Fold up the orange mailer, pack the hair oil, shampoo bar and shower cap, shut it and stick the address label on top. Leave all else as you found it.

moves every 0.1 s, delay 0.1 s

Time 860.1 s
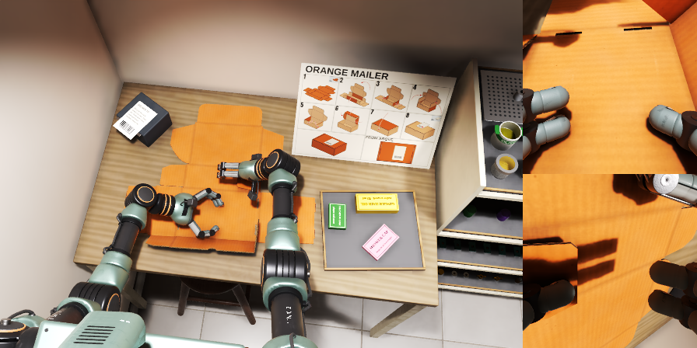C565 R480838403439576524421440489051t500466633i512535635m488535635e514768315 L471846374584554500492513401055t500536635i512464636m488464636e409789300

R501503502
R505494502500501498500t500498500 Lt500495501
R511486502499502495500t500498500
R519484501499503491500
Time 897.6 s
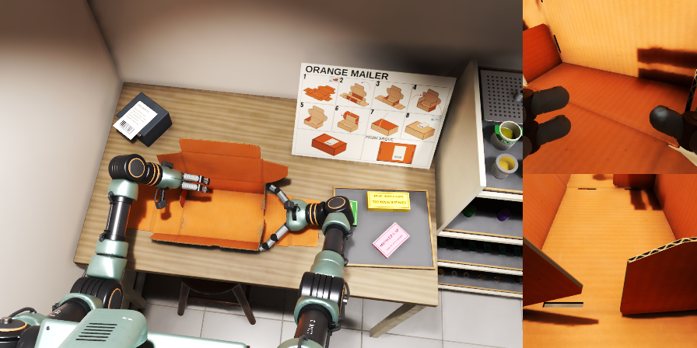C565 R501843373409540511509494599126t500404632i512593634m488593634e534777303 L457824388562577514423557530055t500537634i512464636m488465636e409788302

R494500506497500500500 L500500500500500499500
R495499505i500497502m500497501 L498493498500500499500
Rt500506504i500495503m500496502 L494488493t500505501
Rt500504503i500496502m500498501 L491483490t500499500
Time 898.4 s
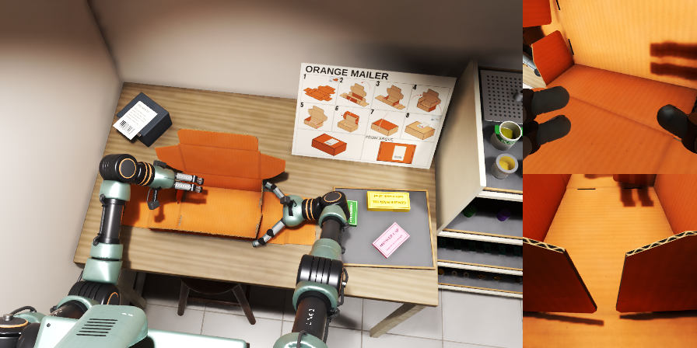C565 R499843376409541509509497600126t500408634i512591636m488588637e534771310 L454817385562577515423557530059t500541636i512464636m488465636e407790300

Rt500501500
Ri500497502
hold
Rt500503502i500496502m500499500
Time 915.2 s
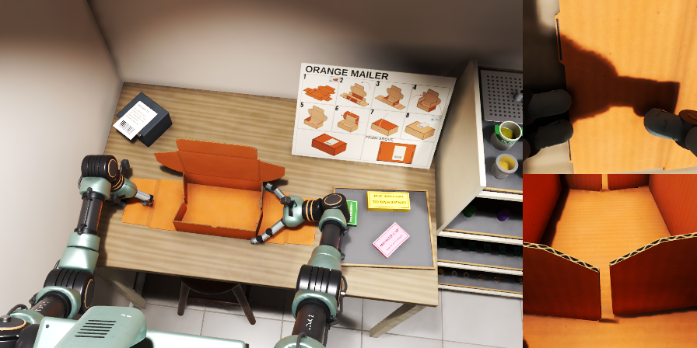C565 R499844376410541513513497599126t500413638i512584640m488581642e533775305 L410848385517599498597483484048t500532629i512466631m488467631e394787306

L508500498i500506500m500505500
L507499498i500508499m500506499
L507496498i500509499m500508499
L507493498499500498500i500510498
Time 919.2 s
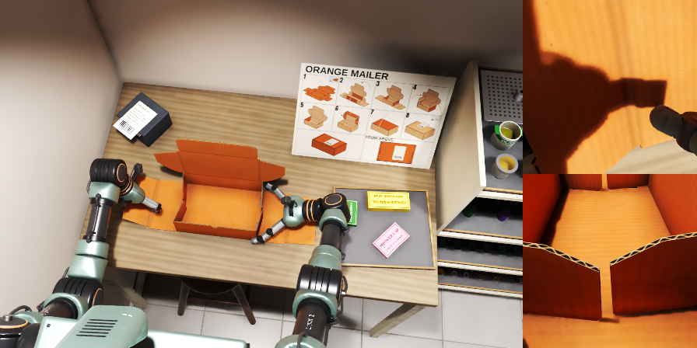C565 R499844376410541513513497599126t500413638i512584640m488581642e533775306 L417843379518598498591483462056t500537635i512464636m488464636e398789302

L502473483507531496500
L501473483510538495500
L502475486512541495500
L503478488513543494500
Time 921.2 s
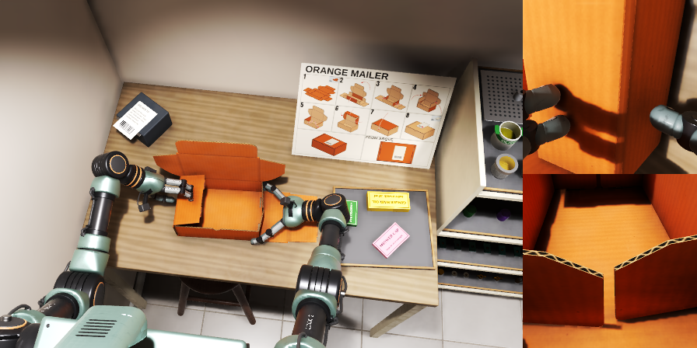C565 R499844376410541513512496599126t500414638i512585640m488583641e533775305 L447830381564576495424565509059t500537635i512457638m488464636e400788305

L510518508510501509500i500506498
L507519508510499511500i500505498m500501500
Rt500516507m500487505 L506518510511498510500i500505499
L504516510509498508500
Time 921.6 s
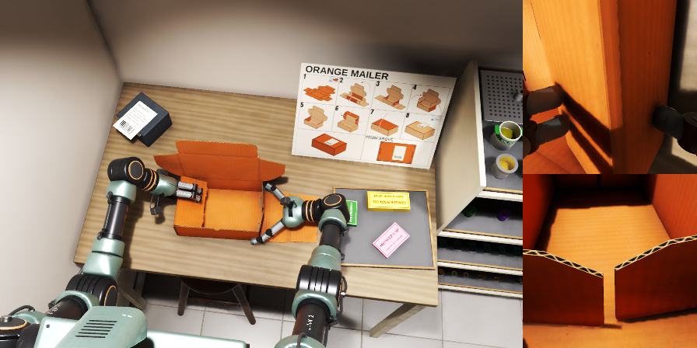C565 R499844376410541513512496599126t500414638i512585640m488583641e533775305 L450837385554584506417552519058t500538634i512461636m488464636e406788303

L503509506505499504500i500505500
Lt500498501
Rt500515508m500486506 L501501501501499500500
Li500503500
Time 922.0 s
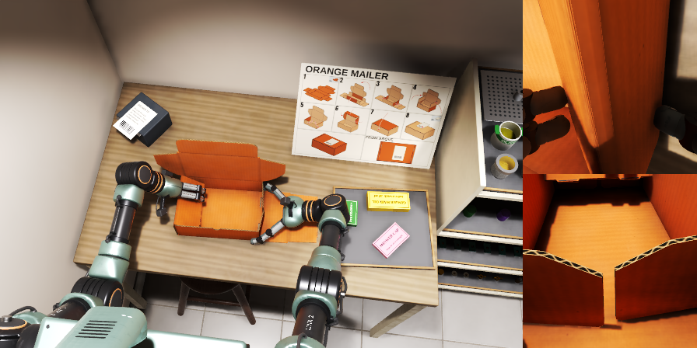C565 R499844376410541513513496599126t500414638i512585640m488583641e533775305 L451840387549586512414546521057t500538634i512464636m488464636e410788302

L501501500t500497501
L501502499t500498501i500501500m500505495
L501504495500497501500t500499500
L501506492500494503500m500505496
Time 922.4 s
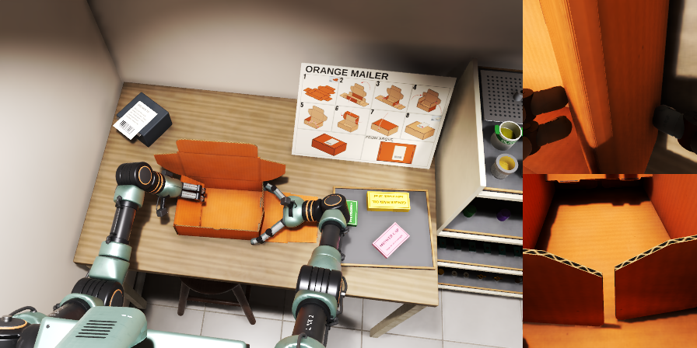C565 R499844376410541513513496599126t500413638i512585640m488583641e533775305 L451841387548587513413545520055t500538635i512464636m488467633e410788301

L501507493500495504500m500504499
Rt500515507i500488505m500485506 L500505496500497504500i500501500m500505499
L500505498500499504500t500492498i500505499m500504499
L500505499500499503500t500482495i500512497m500509497
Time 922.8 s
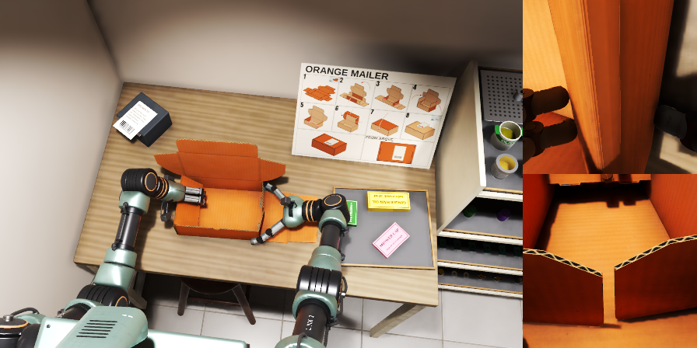C565 R499844376410541513513496599126t500413638i512585640m488583641e533775305 L451843386542589516410540516053t500538635i512465636m488471631e413790298

L499504499499499502500t500475491i500518495m500514495
L500503499499499501500t500476491i500516495m500513494
L502501499t500480490i500513490m500514495
L503500499t500476486i500515491m500517496
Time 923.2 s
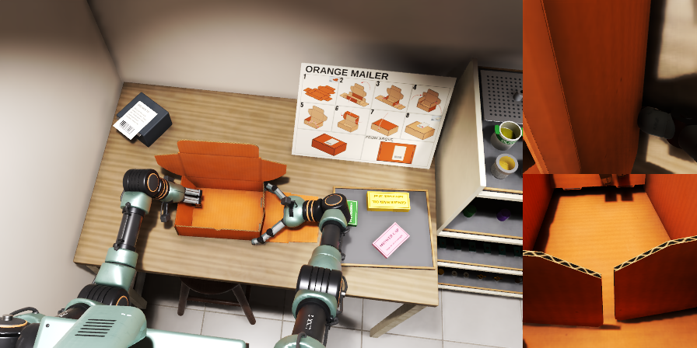C565 R499844376410541513512496599126t500413637i512584640m488582641e534775305 L449845386538591516408536515030t500527631i512479632m488481627e413789298

L502499499t500477487i500513493
L501499499t500478488i500509496
L501498499500500497500i500506498
L499498500499500495500t500481490
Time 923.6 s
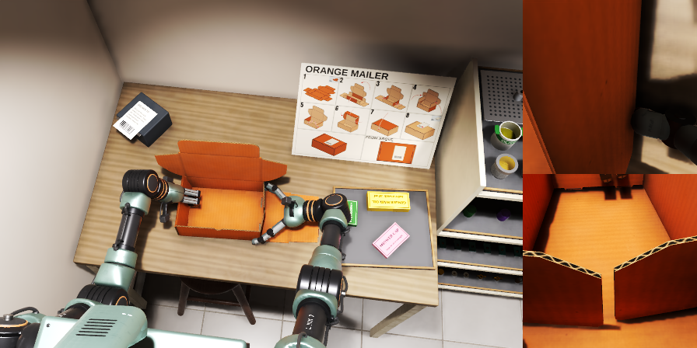C565 R500844376410541513512496599126t500413637i512584640m488582641e534775305 L448846386538591517408536515020t500523629i512485628m488487628e413790298

Ri500489505m500484506 L498497500499501493500m500511495
L497497500499501493500t500479489i500510496m500516493
L497497500499501493500
L496497500499501493500t500480489i500512495m500518491
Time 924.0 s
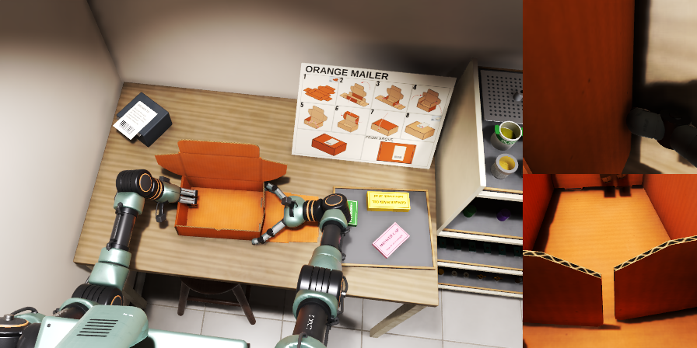C565 R500844376410541513512496599126t500413637i512584640m488582641e534775305 L447846386544588516411542517017t500519629i512485630m488486629e409790298

R496501497 L496496500499500494500
L496497500499500495500
L497497500m500518488
hold
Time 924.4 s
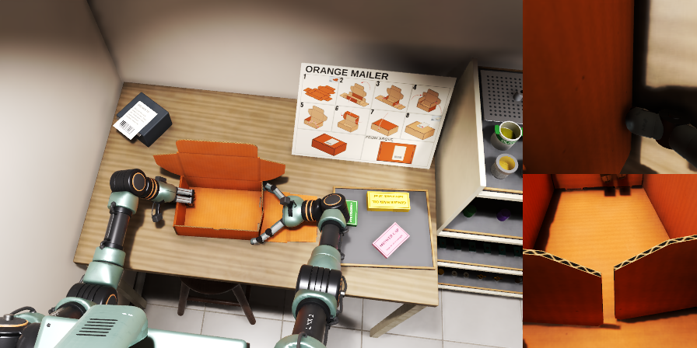C565 R499844376409540513512496599126t500413637i512584640m488582641e533775305 L446846386549586515413547516016t500519630i512485631m488486631e406790299

hold
R499498498500500500500
Rt500514507i500490505m500483507
Lm500519487
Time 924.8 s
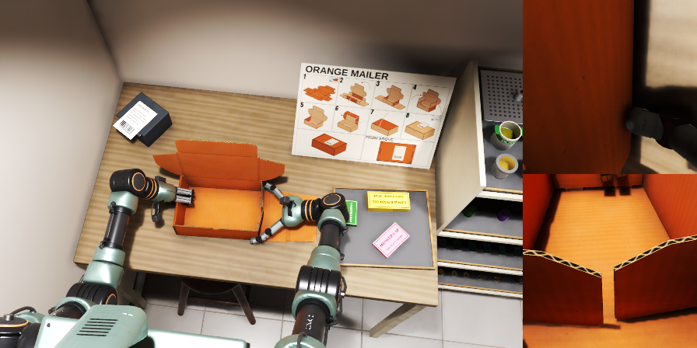C565 R498844377410541513512496599126t500413637i512584640m488582641e533776305 L446846386549586515413546516016t500519630i512485631m488487630e406790299

hold
R500499497
R499498498
hold
L500498499500501496500t500481489i500510494m500519486
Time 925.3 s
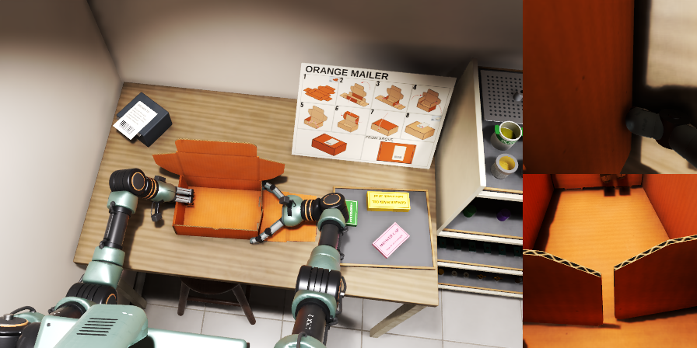C565 R498844377410541513512496599126t500413637i512585640m488582642e533776305 L445845387549586515413546516016t500519630i512486631m488487630e406790299

hold
Rt500513507i500491504m500483506
Rt500506503i500496502m500492503 L499497498500500498500t500484493i500507497m500516488
Rt500500499i500501500m500501500 L499498498501500499500t500487495i500504498m500515489
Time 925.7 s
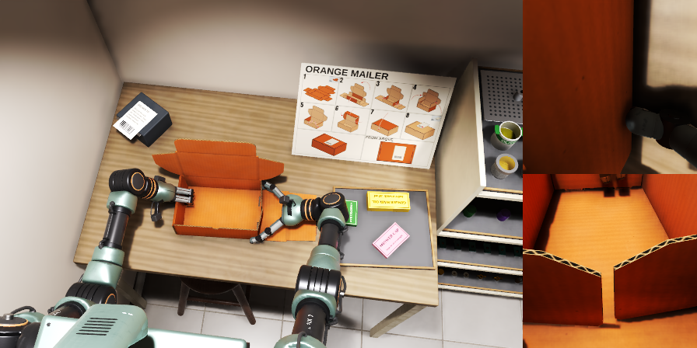C565 R498843377410541513512496599126t500412637i512585640m488582642e533776305 L445845387549586515413547517016t500519630i512486631m488487630e406790299

R500499497t500499499i500502499m500502499 L499499498502500500500t500489496i500502498m500513490
Rt500497498i500503498m500503498 L498499498503499501500t500491496i500501498
Rt500496497i500503497m500503497 Lt500492497i500501499m500511492
Rt500492493i500509494m500511492 Lt500493497m500510493
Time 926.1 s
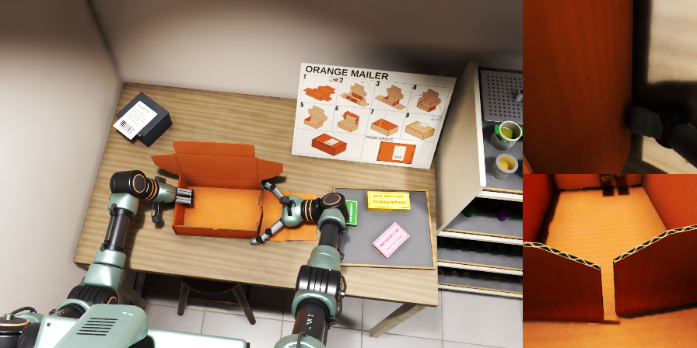C565 R498844377409541513513496599126t500411636i512587639m488584640e533776305 L445845386547587518412544517016t500519631i512485631m488487630e407791297

Rm500513492 Li500501500
Rt500496497m500511492 Lt500494497i500500499m500509494
Rt500499500m500504498 Li500499500
Rm500501500 Lm500509495
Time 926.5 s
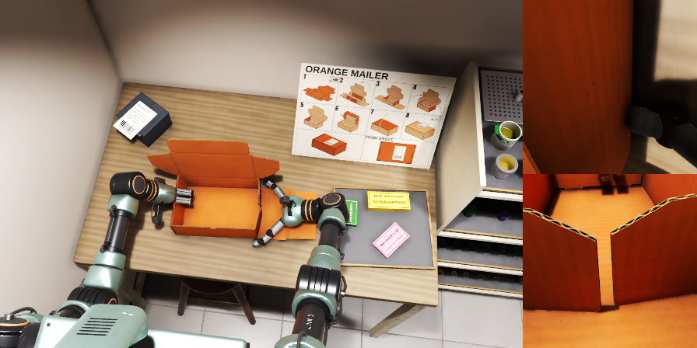C565 R498844377409540513512496599126t500403630i512595633m488595633e533775305 L445845386547586518412544517016t500520631i512485631m488487630e407791296

Ri500501499
Li500503497m500508495
Rm500499500 L500498498
Lt500495498i500503498
Li500502499
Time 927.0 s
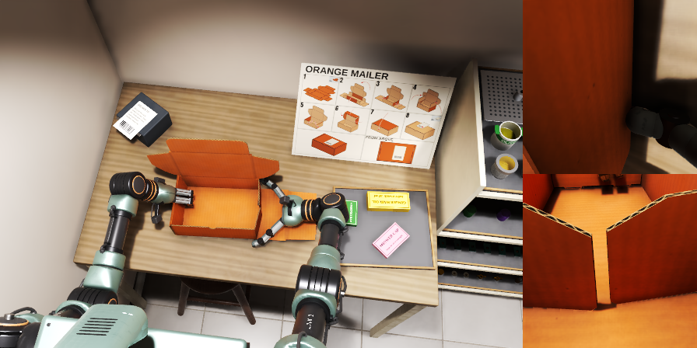C565 R498844377409540513512496599126t500403630i512596633m488596633e533775305 L445845386547586518412544517016t500520631i512485630m488487630e406791296

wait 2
Li500497499
Li500496500
Li500494502
Li500494502
Li500494502
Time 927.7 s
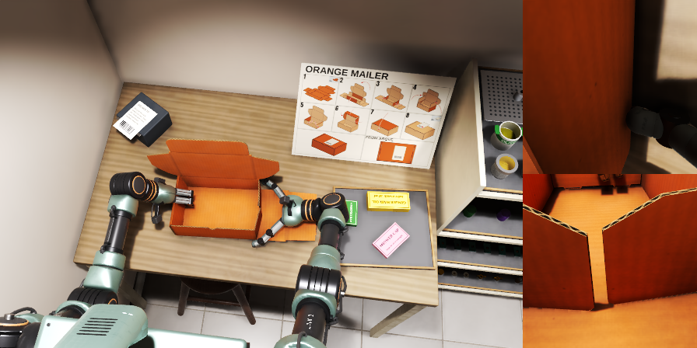C565 R498844377409540513512496599126t500403630i512596633m488596633e533775305 L445845386547586518412544517018t500520631i512482630m488487630e407791296

Li500494502
Li500494502
Li500494502
Lt500494497i500494501
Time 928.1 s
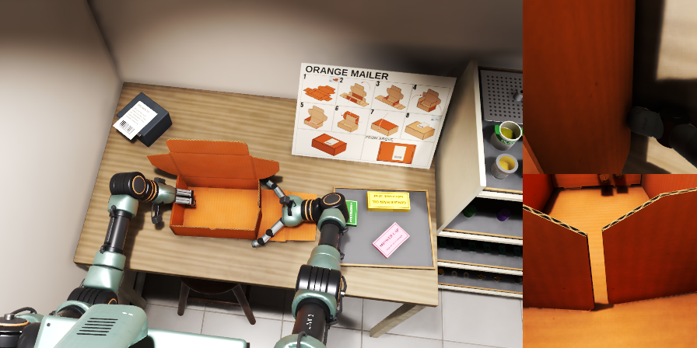C565 R498844377409540513512496599126t500403630i512596633m488596633e533775305 L445845386547586518412544517022t500520631i512474633m488487630e407791296

Li500494501
Li500493501
hold
L500499499501500500500
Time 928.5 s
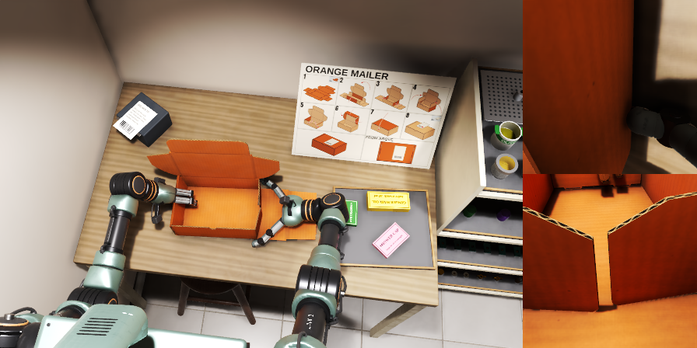C565 R498844377409540513512496599126t500403630i512596633m488596633e533775305 L445845386547586518412544517026t500520631i512467634m488487630e407791296

L500500499507499501500
L500500498513499502500
L500500497516499502500
L500501498516499501500
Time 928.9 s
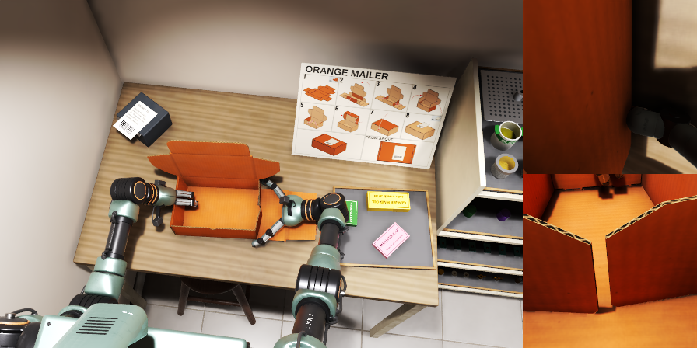C565 R498844377409540513512496599126t500403630i512596633m488596633e533775305 L445845386545585527411541520027t500520630i512464634m488487630e408793291

L499503498515499501500
L499505498513499501500i500493501
L499507498512499500500
L499508498511499500500i500493501
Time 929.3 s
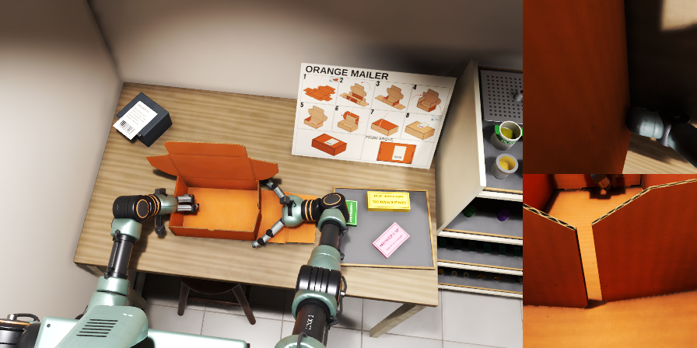C565 R498843376409540513512496599126t500403630i512596633m488596633e533775305 L445846387542579545409533526027t500519630i512463635m488488629e410795282

L499508497509500499500i500493501
L499509497507501498500i500493500m500506496
L499511496i500493500m500506496
L499512496505502498500
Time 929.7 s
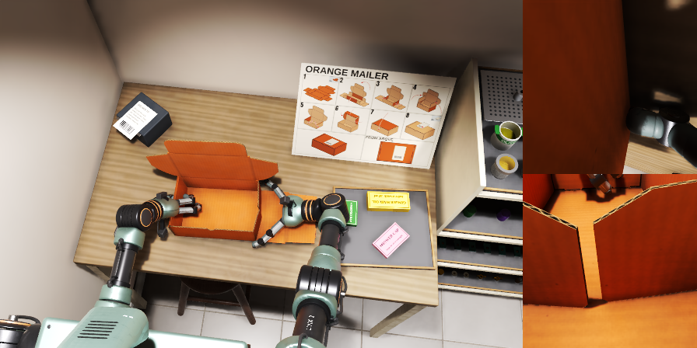C565 R498843376409540513513497599126t500403630i512596633m488596633e533775305 L445846387539575553408529527030t500519630i512454636m488490628e411796278

hold
Li500494500
hold
L499511495
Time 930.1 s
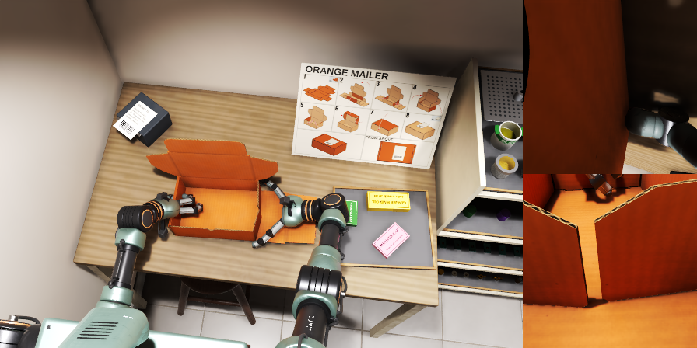C565 R498843376409540513513497599126t500403630i512596633m488596633e533775306 L445846387538575554408528526031t500519630i512448636m488493627e411796278

Li500497500
hold
Li500498501
L499510495503504497500
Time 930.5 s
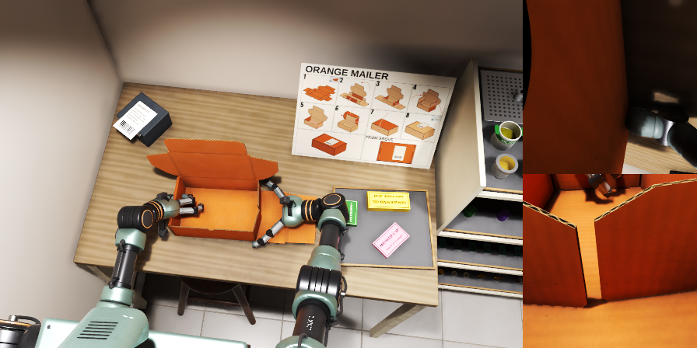C565 R498843376409540513513497599126t500403630i512596633m488596633e533775306 L445846388538575554408528526033t500519630i512444636m488493627e412796277

L499507495498504496500
L499504496493504496500
L499500497491504496500
L499496498490504496500i500497500
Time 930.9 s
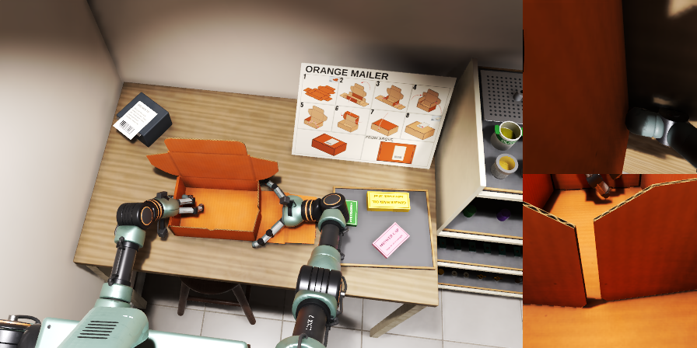C565 R498844376409540513513497599126t500402630i512596633m488596633e533775305 L445846387539578549408530525034t500519630i512442637m488493626e411795280

L499496498493503496500
hold
Li500498500
Rt500501501
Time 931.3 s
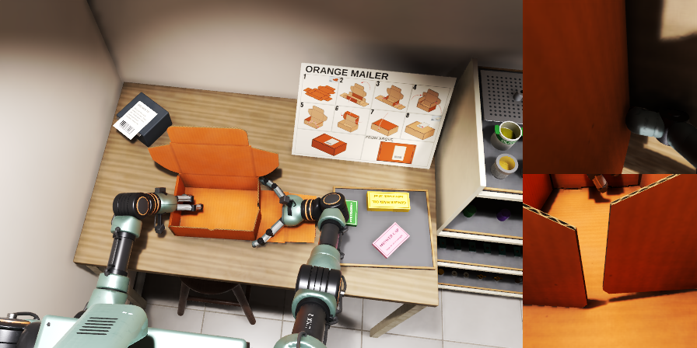C565 R498844377409541513512497599126t500403630i512596633m488596633e533775305 L445846386542581540410535524036t500519631i512441637m488493627e409795284

Li500498500
hold
L500501499503500499500
L500503499506500499500
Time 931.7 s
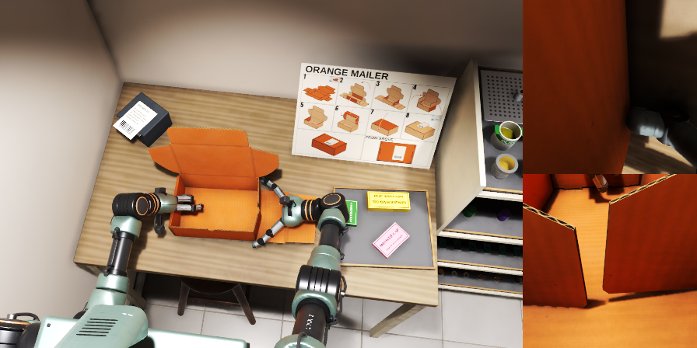C565 R498844377409540513512496599126t500403630i512596633m488596633e533775305 L445846386543581540410535525036t500519631i512439638m488493627e409795284

L500505498507500499500i500498501
Rt500502501 L500507498508501500500
L499509498509501500500i500497500
L499509497509501499500i500497500
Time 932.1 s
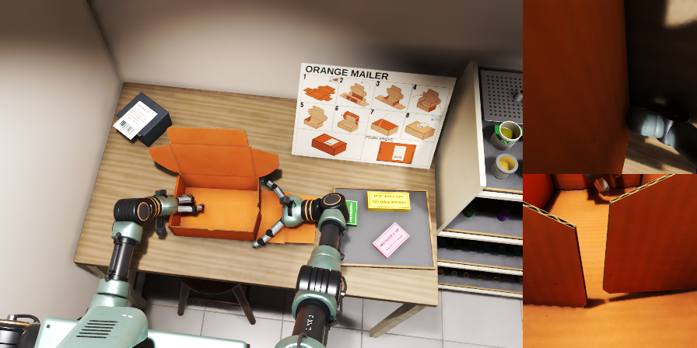C565 R498843376409540513513497599126t500403630i512596633m488596633e533775305 L445846387541578547409532526037t500519630i512438638m488493627e410795281

L499511497509501498500i500497500
Rt500501501 L499512497509501498500i500497500
L499512496508502498500
Li500497500
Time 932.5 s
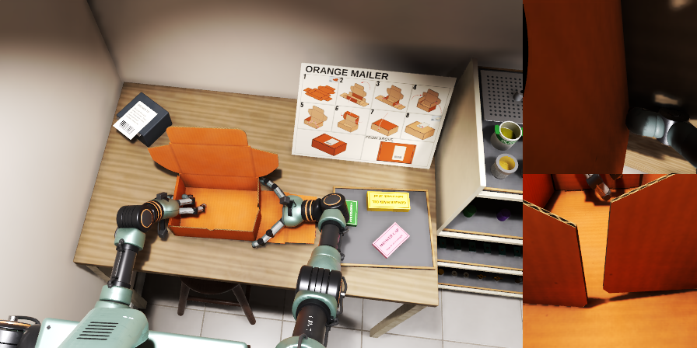C565 R498843376409540513513497599126t500403630i512596633m488596633e533775305 L445846387538575554408528526038t500519630i512435638m488493626e411796278

hold
hold
L499510495i500497500
L499507495
L499505496
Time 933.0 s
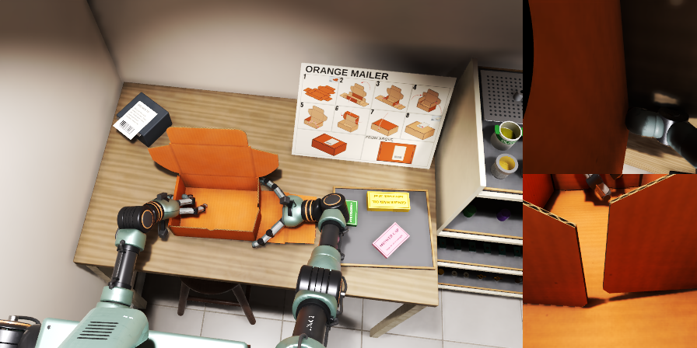C565 R498843376409540513513497599126t500403630i512596633m488596633e533775306 L445846387538575554408528526040t500519630i512431639m488493626e412796277

L499503496
L500500496
L500499496
hold
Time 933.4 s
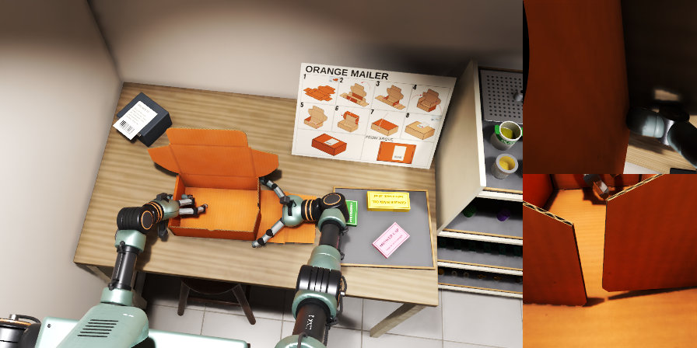C565 R498844377409541513513497599126t500403630i512596633m488596633e533775305 L445846387538574555408527527041t500520631i512430639m488493626e412796276

L499501497
Rm500501499
hold
R499498498t500500501i500495503
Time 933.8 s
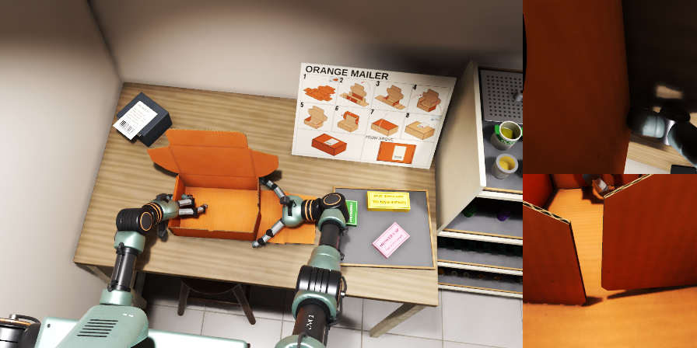C565 R498844377410541513513496599126t500403630i512596633m488595633e533775305 L445845387539573556408528528041t500520631i512430639m488493626e412796275

R499497494500499498500t500499500m500501500
R499494488499499497500i500495503
R496488488499499495500t500501500i500495503
R494484492499499494500t500506504i500499500m500498501 Li500497500
